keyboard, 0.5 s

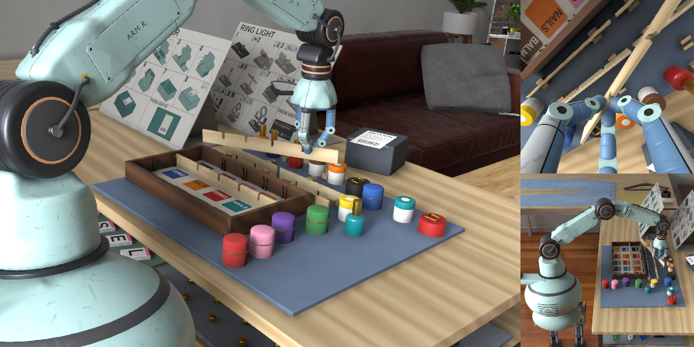R 133 416 1263, 2 100 1, 44 -2 90, 0, tips 0 -9 146, 5 5 146, -5 5 146. Base. Camera 518, 2 36 93, 100 -6 0

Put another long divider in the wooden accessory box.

> a61 r11 s6 q33 z24
